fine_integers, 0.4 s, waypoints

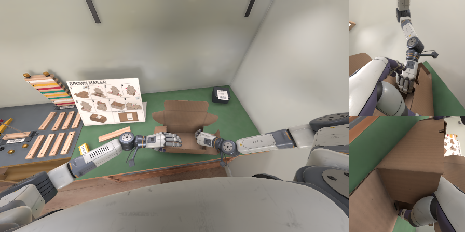R 423 -226 21, 72 -13 -69, 18 98 1, 1, tips 13 34 125, 21 49 125, 4 51 125, -12 53 121, -27 51 109. L 346 -27 103, -6 -67 -74, 7 74 -67, 96, tips 16 9 123, 21 -106 124, 4 -107 126, -12 -106 121, -28 -103 103. Base. Head -9 54. Camera 120 -10 705, 58 -9 -81, -15 -99 0
42262,-22571,2149,2138,23188,-847,91,1286,3409,12481,2085,4947,12537,397,5052,12462,-1225,5256,12131,-2685,5050,10910,34618,-2701,10291,-1281,-29009,11183,9600,1560,925,12258,2091,-10565,12396,417,-10662,12570,-1229,-10637,12144,-2751,-10320,10286,0,0,0,-1503,9496

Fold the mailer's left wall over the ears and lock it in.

41931,-22701,1030,2013,22845,-887,0,2090,8022,9878,1789,2399,11122,496,4082,11839,-1123,4829,11907,-2685,4950,10910,34678,-2914,10289,-1406,-28974,11170,9600,1279,782,12269,2085,-10548,12432,423,-10619,12546,-1224,-10615,12155,-2760,-10432,10261,-3,10,0,-1490,9484
